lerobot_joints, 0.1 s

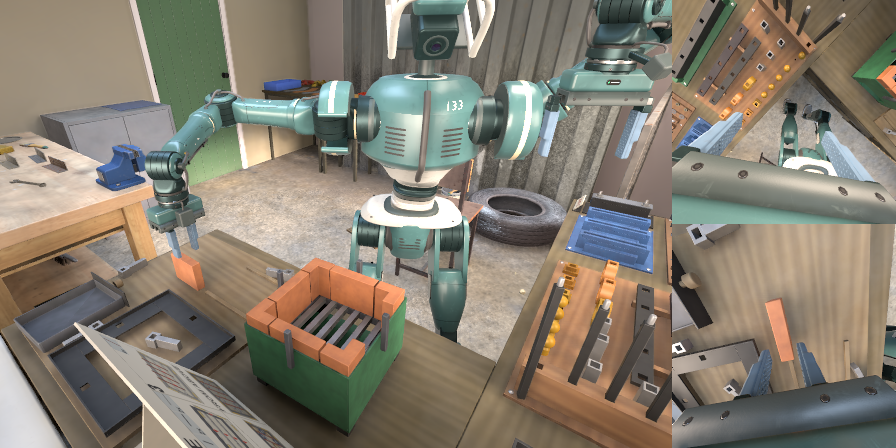R joints 74 102 -86 103 -90 78 -59, 303 -549 120, 0 0 -100, -87 50 0, 35. L joints -13 134 40 114 -43 89 -136, 339 241 395, 0 0 -100, 0 -100 0, 110. Torso joints 422. Base. Camera 972 -78 574, -87 -14 -48, -14 99 -2
{"right_j1.pos": 73.8, "right_j2.pos": 101.6, "right_j3.pos": -85.7, "right_j4.pos": 103.1, "right_j5.pos": -89.5, "right_j6.pos": 78.0, "right_j7.pos": -58.6, "right_grip.pos": 32, "left_j1.pos": -13.0, "left_j2.pos": 134.4, "left_j3.pos": 40.2, "left_j4.pos": 113.5, "left_j5.pos": -42.6, "left_j6.pos": 89.1, "left_j7.pos": -135.6, "left_grip.pos": 100, "t1.pos": 421.5, "forward.pos": 0.0, "left.pos": 0.0, "turn_left.pos": 0.0}

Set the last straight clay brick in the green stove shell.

{"right_j1.pos": 72.6, "right_j2.pos": 100.9, "right_j3.pos": -87.1, "right_j4.pos": 102.6, "right_j5.pos": -90.0, "right_j6.pos": 75.5, "right_j7.pos": -58.4, "right_grip.pos": 32, "left_j1.pos": -13.0, "left_j2.pos": 134.4, "left_j3.pos": 40.3, "left_j4.pos": 113.5, "left_j5.pos": -42.6, "left_j6.pos": 89.1, "left_j7.pos": -135.6, "left_grip.pos": 100, "t1.pos": 421.5, "forward.pos": -0.2, "left.pos": -0.2, "turn_left.pos": 0.0}
